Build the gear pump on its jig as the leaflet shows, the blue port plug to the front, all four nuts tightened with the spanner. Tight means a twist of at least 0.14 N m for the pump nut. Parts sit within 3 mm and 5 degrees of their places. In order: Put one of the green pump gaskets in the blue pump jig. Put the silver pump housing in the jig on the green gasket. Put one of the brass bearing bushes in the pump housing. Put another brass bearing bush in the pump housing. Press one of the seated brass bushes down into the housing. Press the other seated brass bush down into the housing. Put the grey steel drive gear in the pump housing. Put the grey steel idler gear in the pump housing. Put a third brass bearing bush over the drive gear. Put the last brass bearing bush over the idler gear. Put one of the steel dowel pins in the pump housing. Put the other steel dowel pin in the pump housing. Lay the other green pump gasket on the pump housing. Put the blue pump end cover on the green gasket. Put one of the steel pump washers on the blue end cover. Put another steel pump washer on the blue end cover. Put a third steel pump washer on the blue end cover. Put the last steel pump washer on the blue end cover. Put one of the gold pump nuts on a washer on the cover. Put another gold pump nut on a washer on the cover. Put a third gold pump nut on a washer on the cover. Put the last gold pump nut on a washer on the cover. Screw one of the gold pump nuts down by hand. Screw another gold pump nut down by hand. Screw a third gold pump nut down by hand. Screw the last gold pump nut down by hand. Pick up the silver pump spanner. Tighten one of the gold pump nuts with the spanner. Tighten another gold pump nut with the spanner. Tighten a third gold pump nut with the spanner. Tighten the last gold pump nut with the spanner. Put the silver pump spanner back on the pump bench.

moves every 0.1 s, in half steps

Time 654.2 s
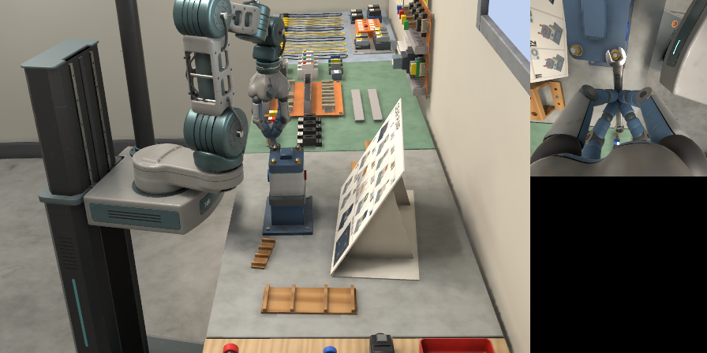C526 R493679680499600500426500567009t500485658i512500659m500513658r487500658e462588620

hold
hold
hold
R511500500500518500500
R522500499500536500500
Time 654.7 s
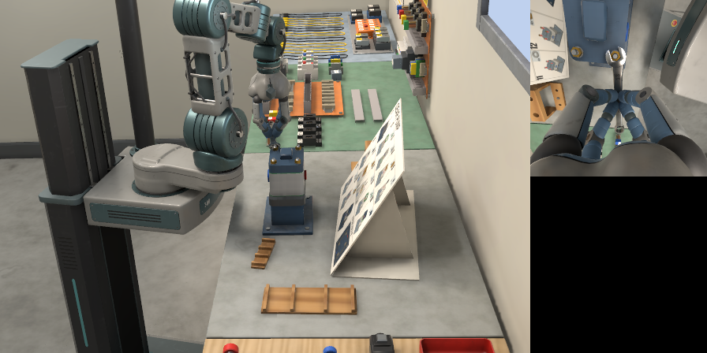C526 R494679679499600500429500571009t500485658i512500659m500513658r487500658e462588620

R530500498500544500500
R529500496500546500500
R528500494500546500500
R527500493500544500500
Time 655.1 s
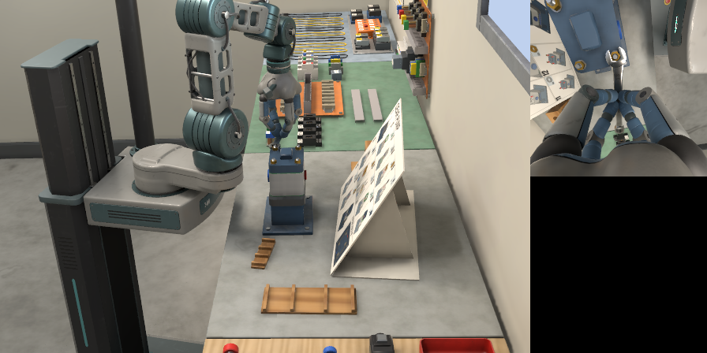C526 R500679679499600500457500590009t500485658i512500659m500513658r487500658e463588623

R526500489499544498500
R525500487499544498500
R524500485500544500500
R522500484500542500500
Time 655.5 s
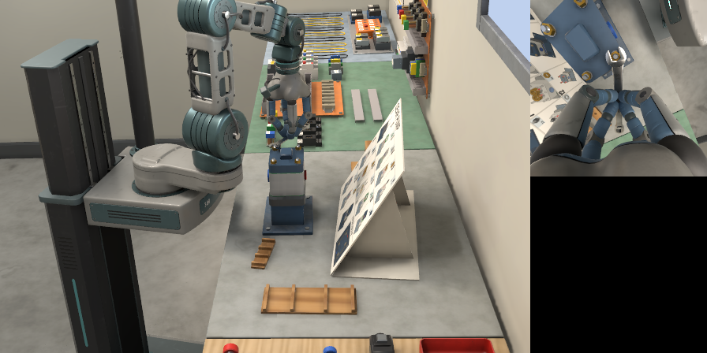C526 R506679676499600500489500599009t500485658i512500659m500513658r487500658e464588624

R513500490500526500500
hold
hold
hold
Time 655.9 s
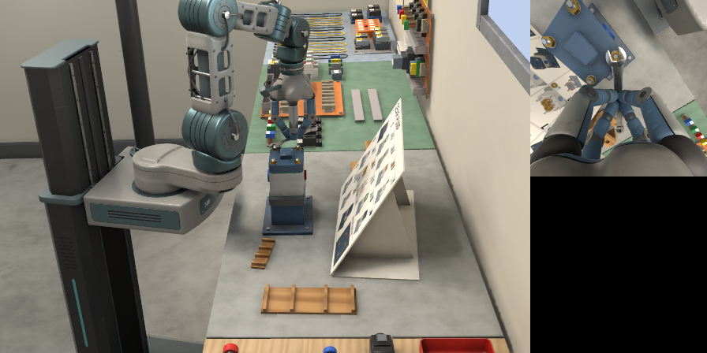C526 R508679675499600500500500600009t500485658i512500659m500513658r487500658e465588624

R506500493501514497500
R513500486501528497500
R516500482500534500500
R514500483500536500500
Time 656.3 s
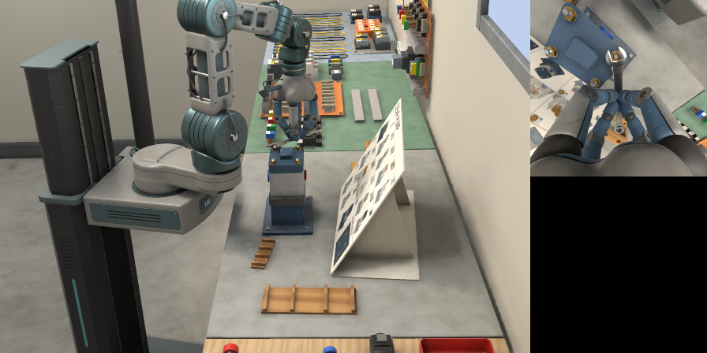C526 R510679672500600500517500599009t500485658i512500659m500513658r487500658e464588623

R512500482500536500500
R509500481500532500500
R506500489500520500500
hold
